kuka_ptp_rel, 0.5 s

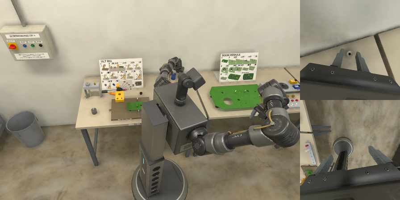R joints -23 147 57 110 -84 53 153, 410 -285 492, 0 0 -100, 0 -100 0, 110. L joints 48 55 -20 29 -43 -32 68, 564 805 41, 38 37 -85, 69 -72 0, 36. Torso joints 755. Base. Camera -437 -650 1341, 29 64 -71, 92 -39 3

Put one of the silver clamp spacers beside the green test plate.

L: PTP_REL {A1 1.01, A2 -1.92, A3 -0.59, A4 -5.06, A5 3.24, A6 2.28, A7 -3.72}
